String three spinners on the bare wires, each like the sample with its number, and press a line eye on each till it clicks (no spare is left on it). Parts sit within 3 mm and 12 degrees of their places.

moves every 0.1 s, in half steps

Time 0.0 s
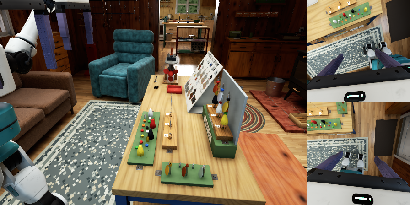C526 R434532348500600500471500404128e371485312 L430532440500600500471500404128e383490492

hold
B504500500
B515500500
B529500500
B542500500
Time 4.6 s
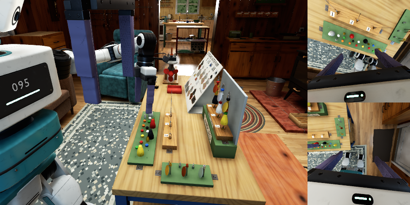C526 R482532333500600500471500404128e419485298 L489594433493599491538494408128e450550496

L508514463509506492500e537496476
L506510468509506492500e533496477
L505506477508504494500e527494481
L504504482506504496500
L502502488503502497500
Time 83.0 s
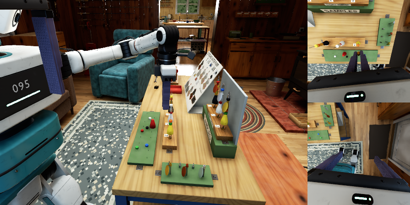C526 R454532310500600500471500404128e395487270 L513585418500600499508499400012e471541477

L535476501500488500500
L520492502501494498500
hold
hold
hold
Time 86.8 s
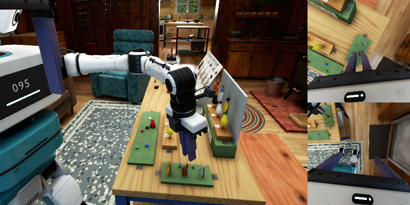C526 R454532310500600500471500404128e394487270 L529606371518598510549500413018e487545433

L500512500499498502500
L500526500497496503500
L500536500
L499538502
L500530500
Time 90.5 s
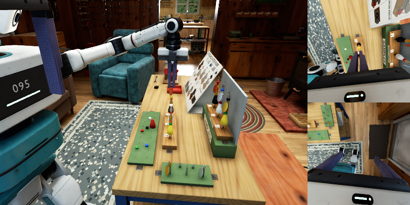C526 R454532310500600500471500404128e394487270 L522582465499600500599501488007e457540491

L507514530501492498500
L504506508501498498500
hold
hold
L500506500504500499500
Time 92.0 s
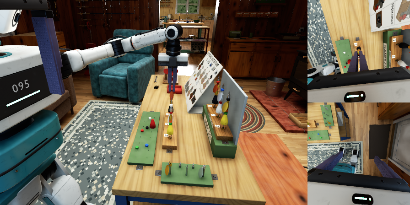C526 R454532310500600500471500404128e395487270 L522589467501600504600500490007e455542492

L500530500
L500522500500500500515
L500512500
hold
hold
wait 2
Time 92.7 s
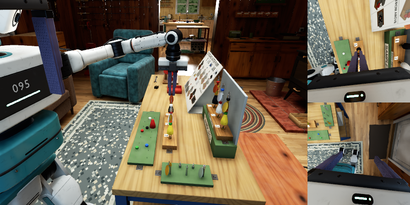C526 R454532310500600500471500404128e394487270 L522593467501600504600500490007e455544493

hold
hold
hold
hold
L500484481500502500500
L501468458502508501500
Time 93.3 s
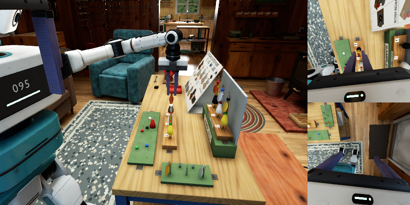C526 R454532310500600500471500404128e394487270 L522592466501600504599500490022e455543492

L504456434504518499500
L508452415504526499497
L514458404504528499500
L520466399503528499500e551474445
L524478398503530499500e549468440
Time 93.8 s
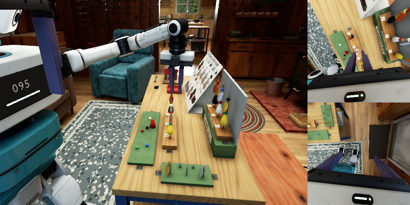C526 R454532310500600500471500404128e394487270 L525581442503600507594500467022e467538481

L525490397503530499500e546470435
L527506395503528499500e543480432
L527518397503528497500e541490429
L525534401503530497500
L526546405503530497500
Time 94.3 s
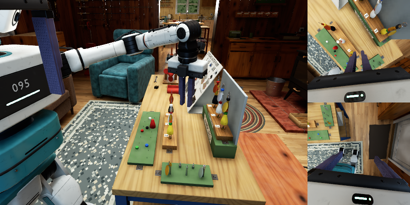C526 R454532310500600500471500404128e394487270 L532583414506599510582501442019e479534461

L525556409501530496500
L524560413501530496500
L522560412501530496500
L523556409502528494500e516514430
L524550405502528494500
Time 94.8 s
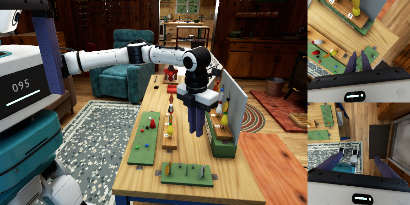C526 R454532310500600500471500404128e394487270 L538600388512599510562501422019e486539442

L523538407502528494500
L519528420501524496500
L514516442501518496500
L508506469
hold
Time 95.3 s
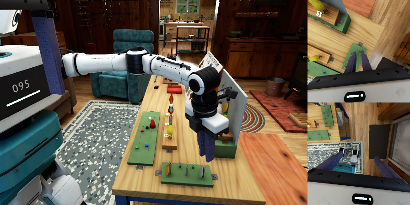C526 R454532309500600500471500404128e395487270 L543606370516598509546501411019e487542424

L500500500498500499500
hold
L500502500
L500512500500494500500
L502524501500490500500
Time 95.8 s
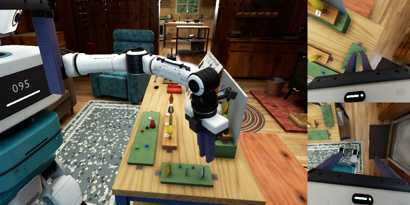C526 R454532310500600500471500404128e394487270 L543607370516598509548500412019e487543424

L500534500500492500500
L500536500
L500530500
L500520500
hold
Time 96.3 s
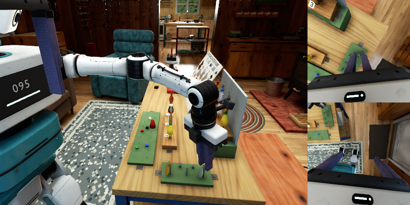C526 R454532310500600500471500404128e394487270 L543615370516598509551500414019e487547424

hold
L502500501501500498481
hold
L500500500500500500500
hold
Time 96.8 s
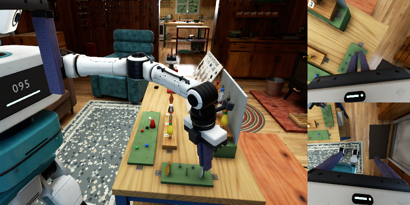C526 R454532310500600500471500404128e394487270 L543616370517598510551500414007e487547424

hold
hold
L500496500
L500476500
L499454504
L494440519500498500500
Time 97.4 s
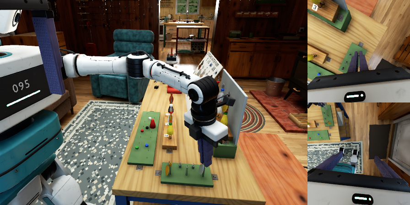C526 R454532310500600500471500404128e394487270 L543610370517598510551500414007e487545424

L487434540499492502500
L479446567498480506500
L472462588496468507500
L470468595496464507500
L468464595496464507500e484484583
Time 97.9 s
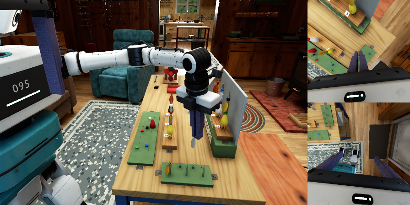C526 R454532310500600500471500404128e395487270 L537597389512599509568499426007e486540443

L468456593496462507500
L471452591496462507500
L471456590494464506500
L471460591494464506500
L470472595494462504500
